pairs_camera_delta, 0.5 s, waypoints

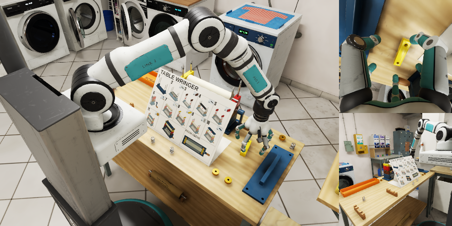R 369 130 1076, 1 75 66, -39 -61 69, 112, tips 0 -63 146, 59 -19 147, 38 52 147, -38 52 147, -59 -19 147. Base. Camera 879, -1 -75 -67

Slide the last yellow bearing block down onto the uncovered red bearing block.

position x=-2 y=+29 z=+27 rotation rx=+0.0 ry=+0.0 rz=-0.1 grip=-3 thumb thumb_x=+0 thumb_y=+0 thumb_z=+0 index index_x=+0 index_y=+0 index_z=+0 middle middle_x=-1 middle_y=-2 middle_z=+0 ring ring_x=+1 ring_y=-2 ring_z=+0 little little_x=+0 little_y=+0 little_z=+0 | base forward=+0 left=+0 turn_left=+0.0
